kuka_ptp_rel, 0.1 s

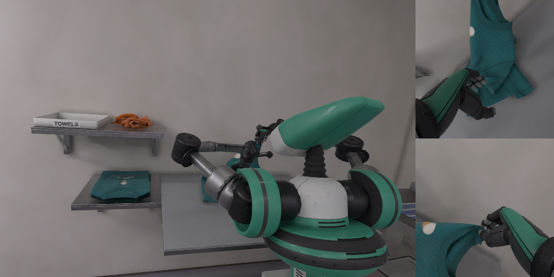R joints 132 31 -105 74 63 -52 57, 761 -134 1102, 46 0 -89, 89 1 46, 0, tips 20 45 122, 23 61 127, 3 55 125, -13 50 122, -27 52 109. L joints 127 37 -102 115 70 -77 81, 533 47 943, 3 1 -100, -100 1 -3, 63, tips 15 -8 124, 21 -86 125, 4 -86 125, -13 -86 122, -28 -88 109. Torso joints 156. Base. Camera -484 488 1354, 95 -23 -19, -22 -97 9

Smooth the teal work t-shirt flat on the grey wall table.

L: PTP_REL {A1 -1.45, A2 -3.52, A3 0.03, A4 -2.17, A5 -0.48, A6 -0.28, A7 1.38}
L: GRIP(63.7)
